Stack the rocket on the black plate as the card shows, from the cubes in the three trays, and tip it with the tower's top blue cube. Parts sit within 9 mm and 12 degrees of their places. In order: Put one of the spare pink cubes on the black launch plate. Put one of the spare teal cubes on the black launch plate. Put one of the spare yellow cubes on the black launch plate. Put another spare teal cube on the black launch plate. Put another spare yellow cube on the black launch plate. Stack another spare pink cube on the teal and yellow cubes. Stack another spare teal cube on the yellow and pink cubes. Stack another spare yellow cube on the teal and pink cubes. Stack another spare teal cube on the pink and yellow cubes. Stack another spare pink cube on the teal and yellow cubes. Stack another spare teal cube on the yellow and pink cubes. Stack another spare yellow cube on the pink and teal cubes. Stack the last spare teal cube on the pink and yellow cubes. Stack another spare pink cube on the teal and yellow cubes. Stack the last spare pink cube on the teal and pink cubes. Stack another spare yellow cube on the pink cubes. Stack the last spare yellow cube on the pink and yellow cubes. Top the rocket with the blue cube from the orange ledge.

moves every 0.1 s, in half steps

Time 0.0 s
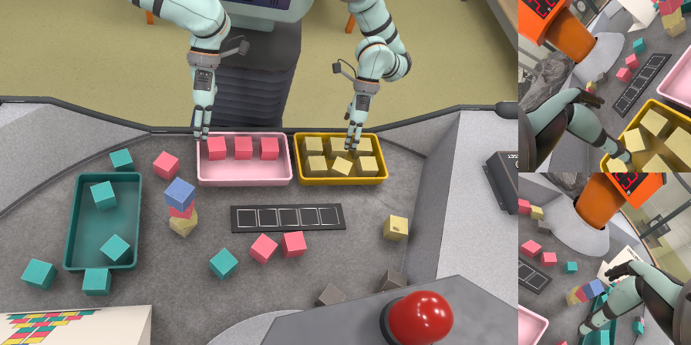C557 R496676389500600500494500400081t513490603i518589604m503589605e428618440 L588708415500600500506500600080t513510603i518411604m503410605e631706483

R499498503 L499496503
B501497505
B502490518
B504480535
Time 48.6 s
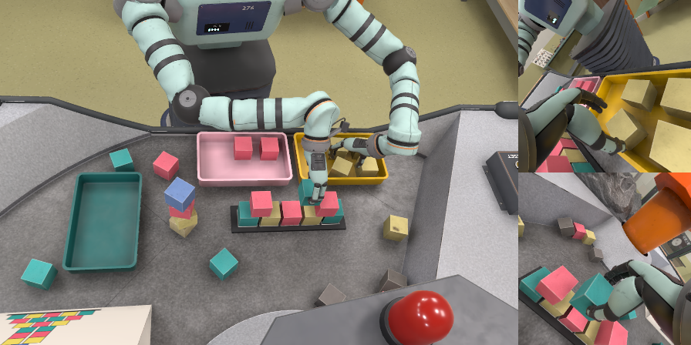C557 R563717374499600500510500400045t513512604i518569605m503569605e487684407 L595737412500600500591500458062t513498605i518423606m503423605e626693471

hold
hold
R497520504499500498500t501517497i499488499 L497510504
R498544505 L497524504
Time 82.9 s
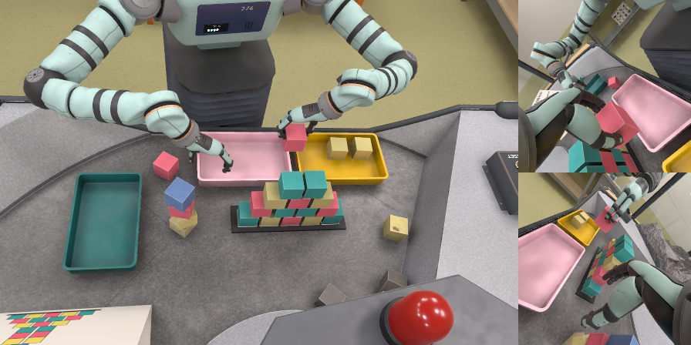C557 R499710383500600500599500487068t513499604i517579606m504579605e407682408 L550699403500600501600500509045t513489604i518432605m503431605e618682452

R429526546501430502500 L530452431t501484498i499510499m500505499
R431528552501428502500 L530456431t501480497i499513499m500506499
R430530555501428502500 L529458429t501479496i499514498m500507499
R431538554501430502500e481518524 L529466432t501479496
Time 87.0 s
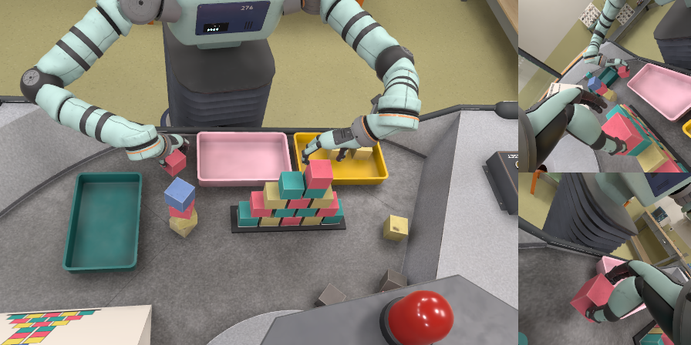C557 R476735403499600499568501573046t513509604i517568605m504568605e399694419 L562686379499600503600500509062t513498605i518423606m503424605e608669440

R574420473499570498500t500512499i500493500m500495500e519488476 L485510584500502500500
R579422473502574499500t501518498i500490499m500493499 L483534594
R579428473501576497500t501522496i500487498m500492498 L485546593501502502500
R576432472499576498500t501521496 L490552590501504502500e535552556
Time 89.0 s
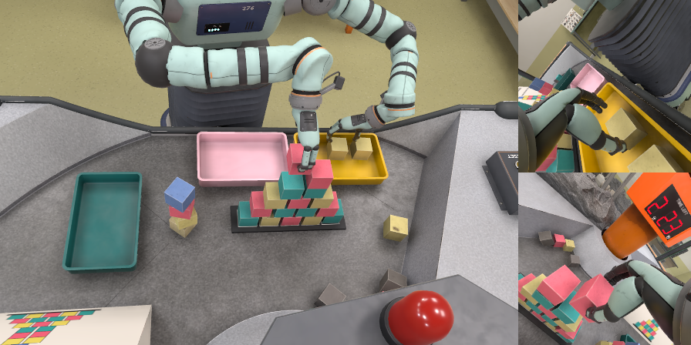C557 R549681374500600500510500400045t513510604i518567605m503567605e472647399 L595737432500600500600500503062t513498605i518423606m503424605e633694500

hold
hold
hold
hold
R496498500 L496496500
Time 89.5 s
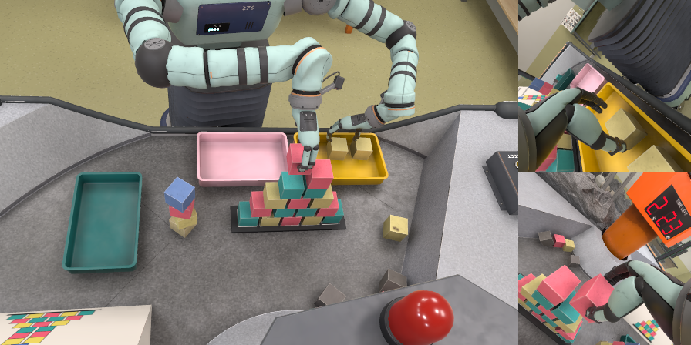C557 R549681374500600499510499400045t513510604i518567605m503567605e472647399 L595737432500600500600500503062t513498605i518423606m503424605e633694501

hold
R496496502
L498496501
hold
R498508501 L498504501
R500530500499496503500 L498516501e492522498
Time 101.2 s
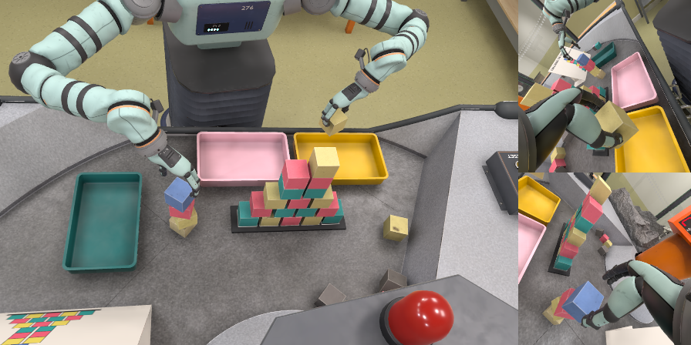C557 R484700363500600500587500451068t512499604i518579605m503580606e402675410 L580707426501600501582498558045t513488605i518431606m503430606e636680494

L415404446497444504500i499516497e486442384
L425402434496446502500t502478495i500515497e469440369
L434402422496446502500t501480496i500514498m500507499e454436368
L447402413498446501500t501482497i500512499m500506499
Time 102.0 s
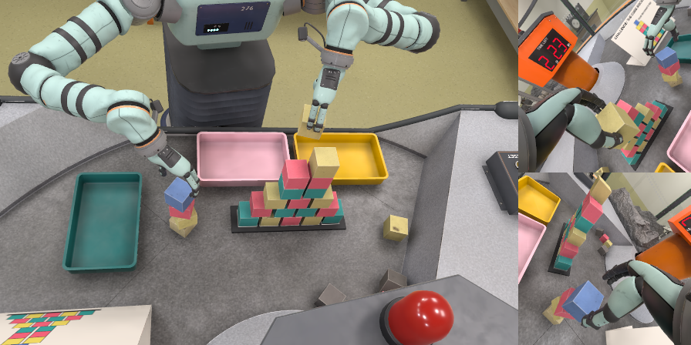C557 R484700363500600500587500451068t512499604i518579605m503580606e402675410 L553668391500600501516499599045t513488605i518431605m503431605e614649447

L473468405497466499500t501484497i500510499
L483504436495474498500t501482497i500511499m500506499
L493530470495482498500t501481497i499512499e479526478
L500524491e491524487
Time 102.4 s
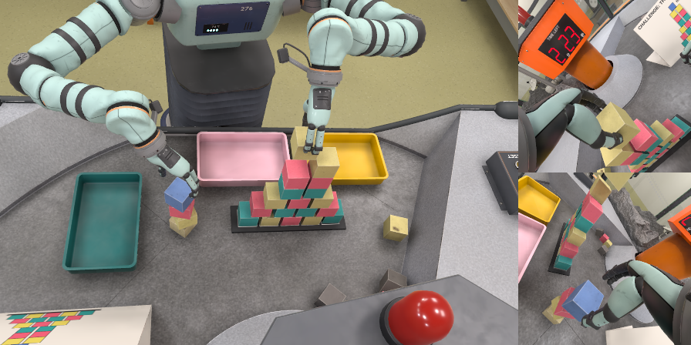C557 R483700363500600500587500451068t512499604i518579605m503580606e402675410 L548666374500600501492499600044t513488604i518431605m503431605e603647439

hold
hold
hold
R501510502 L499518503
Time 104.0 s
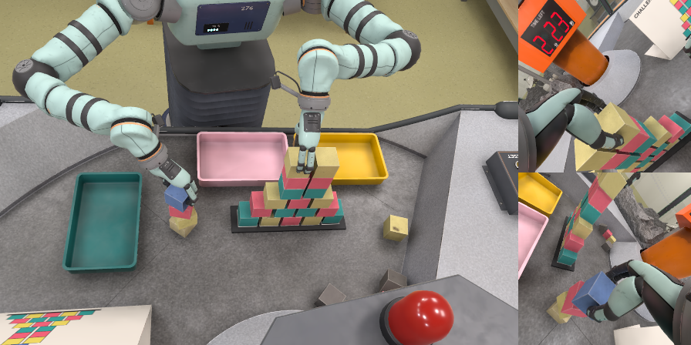C557 R484711363500600500587500450046t513512604i518570605m503571605e402681412 L548682373501600499492501600048t513490605i518429605m503429605e606657438

Rt502528493i499480496m500490498 Lt500507500i500495500m500494500
Rt504540487i499474494m500488497 Lt500508500i500494500m500494500
Rt503535489i499477495m500490497 Lt500506500i500497500m500497500
Rt502532491i500478496m501488498 Li500499500
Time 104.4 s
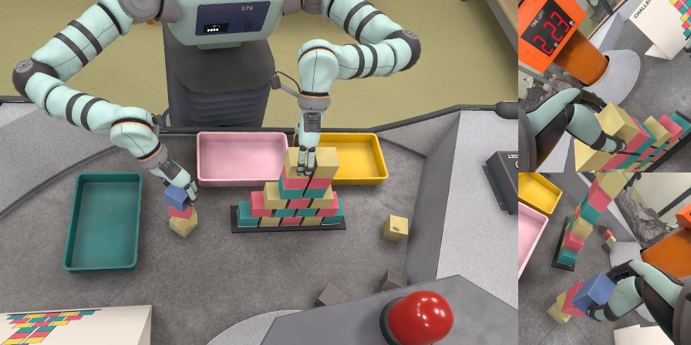C557 R484711363500600500587500450044t513512604i517568605m503569605e402681412 L548682373501600499492501600061t513497605i518423605m503423605e606657438

R501494502t502525494i500482497m501491498
R501482502t501518497i500487499m501493499 L502488504
R502464504500502500500t501513498i499490499m500494499 L503476505500502500500m501500500
R506440503500510500500t500510499i499492500m500496500 L508464514500504500500
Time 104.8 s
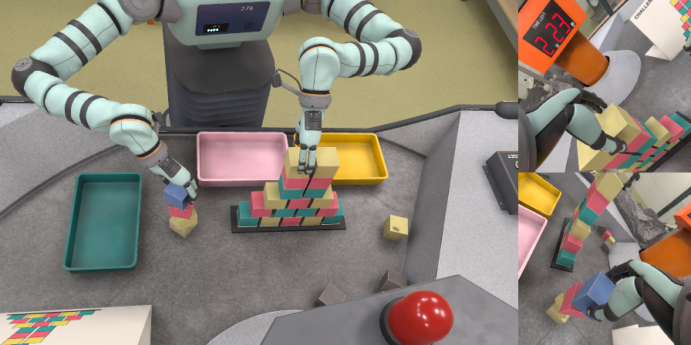C557 R484708363500600500586500450045t513511605i518568605m504569605e402679411 L548680374501600499492501600062t513498605i518423605m503423605e606655439

R515420506500520500500t500508499i500494499e517464481 L516456525500506500500
R540408510500538500500t500507499m500497499e537454468 L529458541501510502500
R567404513500552500500t501512499i500491499m500496499 L539462554501512502500
R586412514500560500500t501519497i499488499m500494499 L546470559500512500500
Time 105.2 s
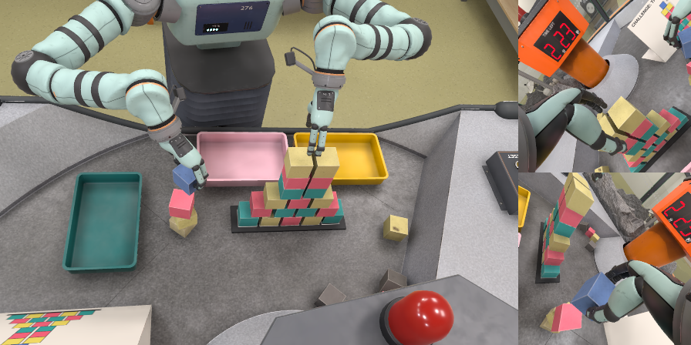C557 R492690364500600500570500429046t512510604i518568605m504569605e409668405 L553671381500600499499501600062t513499605i518423605m504423605e612651445

R598424517500564500500t502523496i499486498m500493499 L547474561500512500500
R604432518500564500500t502523496i499485498 L546480563503514501500
R606438519497562499500t502522496i500486498 L547482565503514501500e546508559
R610446521497554499500t502520496 L547484565503514501500
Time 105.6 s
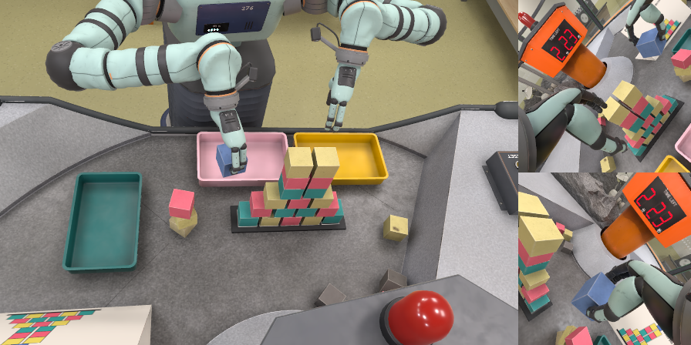C557 R514675367500600501529501404044t513511604i518567605m503568605e435650396 L564667395500600498509502600062t513499605i518423605m504423605e623651458

R613450522499542498500 L546486563502514499500
R614452520499524498500t501518497i499488498m500494499 L545486564502514499500
R612456521t501517498 L544484563503514501500
R602466519t501516498i500489499m500495499e613490527 L541486557503512501500
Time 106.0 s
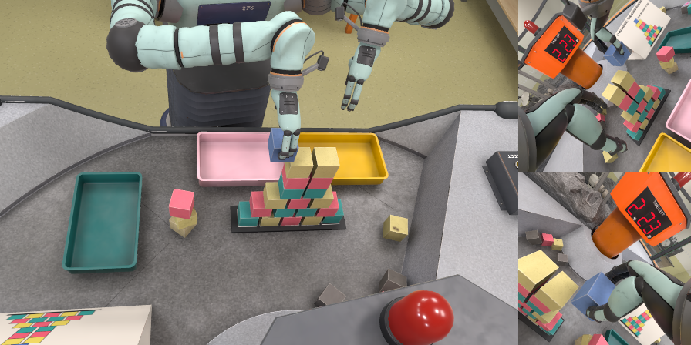C557 R539665371499600500509500400045t513511604i517567605m503568605e464637400 L574664408500600499520501598062t513499605i518423605m504423605e632650475

R591478516i500490499e601502529 L535488551502508499500
R569494512t501515498e577510524 L527490540502506499500
R544508510 L518492529
R521510505 L506492515502502499500
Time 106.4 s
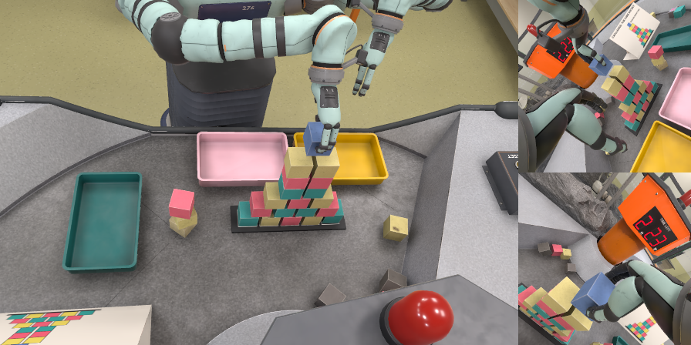C557 R555663374499600500509500400045t513510604i518568605m503568605e480637405 L581663417500600499524501597062t513499605i518423605m504423605e635648488

Rt501517498
hold
hold
L499498503
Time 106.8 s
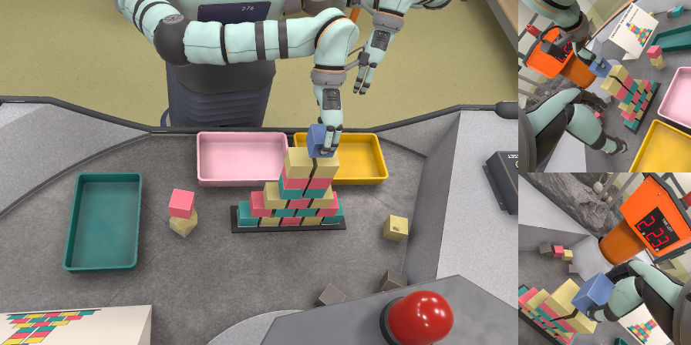C557 R556664374500600500510500400045t513511605i518568605m503568605e481637405 L581663418500600500525500597062t513499605i518423605m504423605e635648489

hold
R495496503t501518497i500489499m500494499
hold
hold
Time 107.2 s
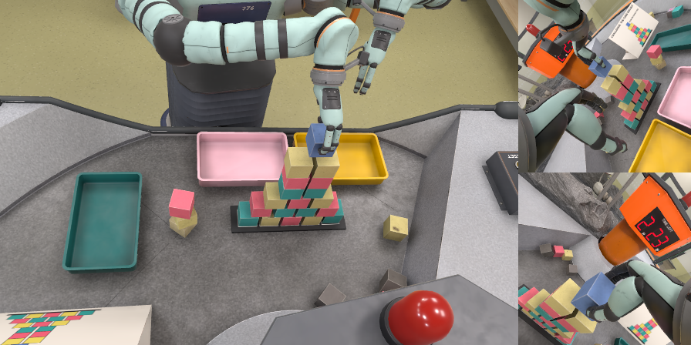C557 R556664374500600500510500400045t513511605i518568605m503568605e480637405 L581663418500600500525500597062t513499605i518423605m504423605e635648489

hold
R496516502501502497500
R498534501501504497500
R498534501
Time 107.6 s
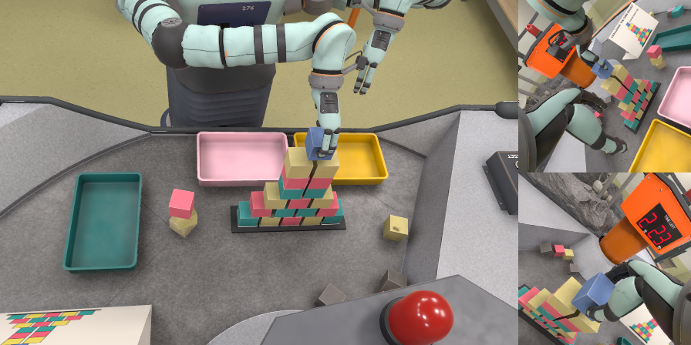C557 R556668374501600500508500400045t513511604i518568605m503568605e480639404 L581663418500600500525500597062t513499605i518423605m504423605e635648489

R498524501
R496514502
R496506502t501513498i499491499m500496499
Rt500504500i500497500m500498500
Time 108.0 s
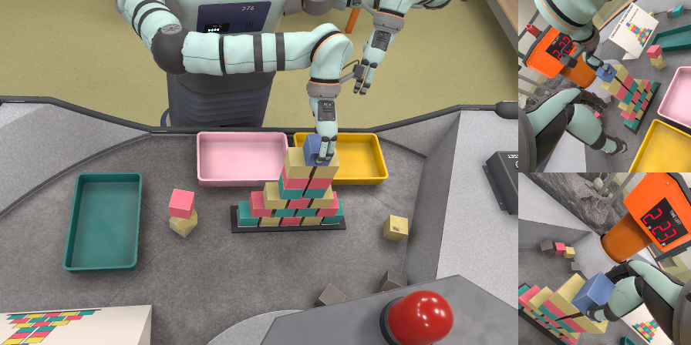C557 R556672374501600500508500400045t513511604i518568605m503568605e479642403 L581663418500600500525500597062t513499605i518423605m504423605e635648489

Rt500499500i500501500m500501500
Rt500499500
Rt500499500i500502500m500502500
Rt500498500i500503500m500503500
Rt500494500i500506500m500506500
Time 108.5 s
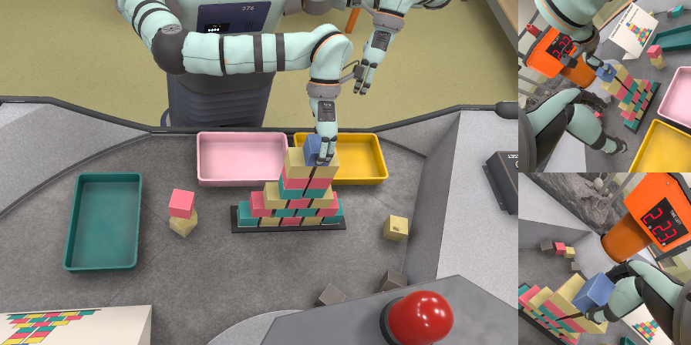C557 R556672374501600500508500400051t513507605i518571606m503572605e480642403 L581663418500600500525500597062t513499605i518423605m504423605e635648489

Rt500493500i500506500m500506500
Rt500495500
Rt500498500
R497494504
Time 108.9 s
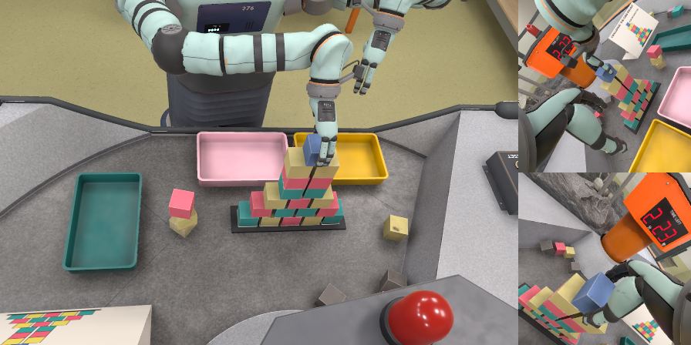C557 R556672374501600500508500400062t513502605i518576606m503577605e480642403 L581663418500600500525500597062t513499605i518423605m504423605e635648489

R497480504
R493462504
R478446510500492500500
R459436516500484500500
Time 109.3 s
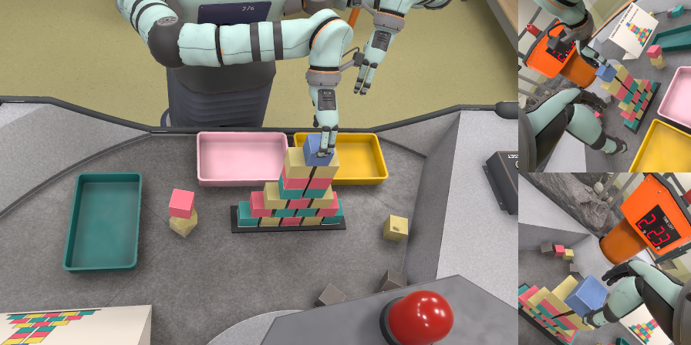C557 R555665374501600500510500401062t513502605i518576606m503577605e478638404 L581663418500600500525500597062t513499605i518423605m504423605e635648489

R423446526500474500500
R391462538500464500500
R375478542501460502500 L496496500500500500500
R373488543502458504500e370528483
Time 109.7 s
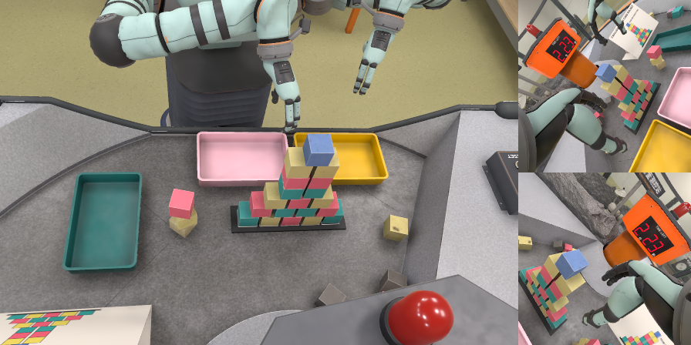C557 R530657383502600499538499407062t513502605i518576606m503577605e453636399 L581663418500600500525500597062t513499605i518423605m504423605e635648489

R374496545502456504500e368542493
R377502543502456504500e373544506
R385508540502462504500e382542517
R398514535504468503500e397540525
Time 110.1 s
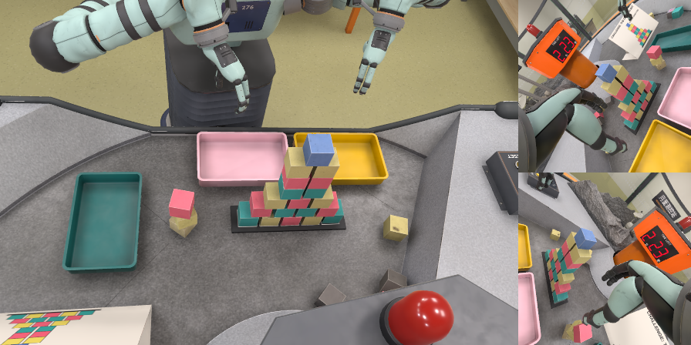C557 R505658392501600499564498423062t513502605i518576606m503577605e425644400 L581663418500600500525500597062t513499605i518423605m504423605e635647489

R428522526504478503500e423538522
R456526515502486504500e453532514
R480516509502492504500
R493504504
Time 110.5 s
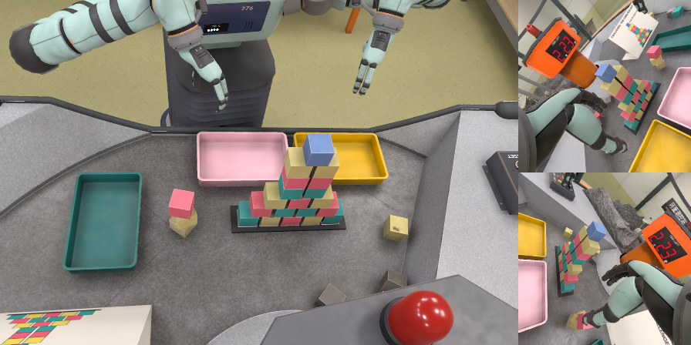C557 R497663394500600500571500430062t513502605i518576606m503577605e413650404 L581663418500600500525500597062t513499605i518423605m504423605e635648489

hold
R499498503500500500500
hold
hold
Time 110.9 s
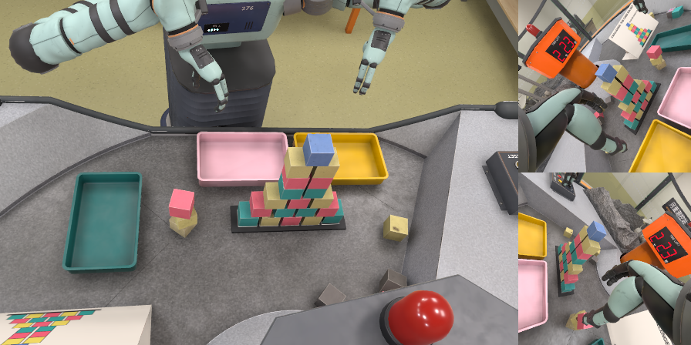C557 R497663394500600500571500430062t513502605i518576606m503577605e413650404 L581663418500600500525500597062t513499605i518423605m504423605e635648489

hold
hold
hold
hold
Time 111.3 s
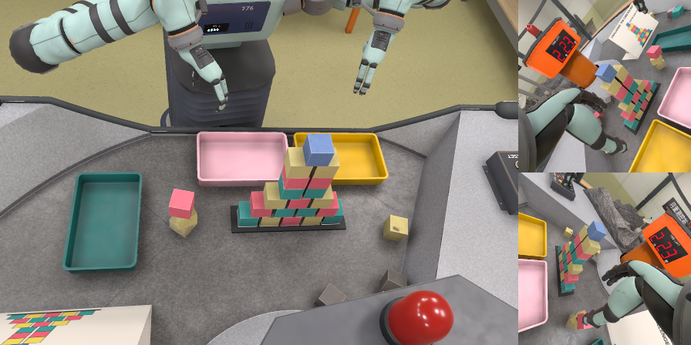C557 R497663394500600500571500430062t513502605i518576606m503577605e413650404 L581663418500600500525500597062t513499605i518423605m504423605e635648489

done
